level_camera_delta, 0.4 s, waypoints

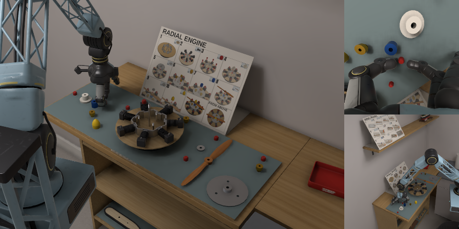R -261 920 1360, 0 100 0, 6 0 100, 23, tips 0 -24 158, 30 125 157, 0 22 160, -30 125 157. Base. Camera 1844, 1 59 81, 100 -1 0

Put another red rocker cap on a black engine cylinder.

R500513500500500500491t500501500i500500500m500495500r500500500 B500500500
